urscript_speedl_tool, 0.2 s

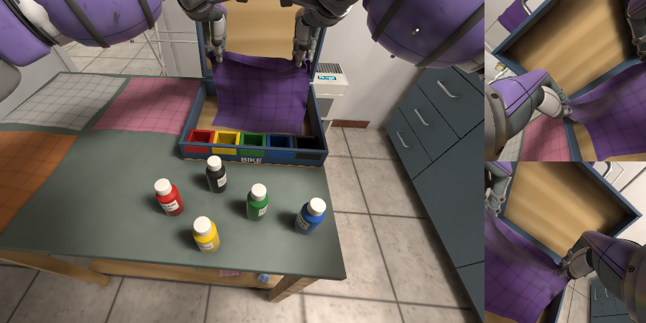R 130 230 484, 0 99 12, 2 -12 99, 0, tips 15 37 126, 20 51 126, 4 51 126, -13 47 122. L -54 228 500, 1 99 12, -9 12 -99, 0, tips 15 -36 125, 21 -51 126, 5 -50 125, -12 -47 121. Base. Head 5 52. Camera 392, 0 79 62, 100 0 0

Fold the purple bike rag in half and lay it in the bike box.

speedl(in_tool([0.001, 0.033, -0.121, -0.11, 0.00, 0.00]), a=5) # right
rq_move(255) # right
set_thumb([0.000, 0.000, 0.000]) # right
set_index([0.000, 0.000, 0.000]) # right
set_middle([0.000, 0.000, 0.000]) # right
set_ring([0.000, 0.000, 0.000]) # right
speedl(in_tool([0.000, -0.034, -0.120, 0.11, 0.01, 0.00]), a=5) # left
rq_move(255) # left
set_thumb([0.000, 0.000, 0.000]) # left
set_index([0.000, 0.000, 0.000]) # left
set_middle([0.000, 0.000, 0.000]) # left
set_ring([0.000, 0.000, 0.000]) # left
set_base([0.000, 0.000, 0.00])
set_head([0.00, 0.00])
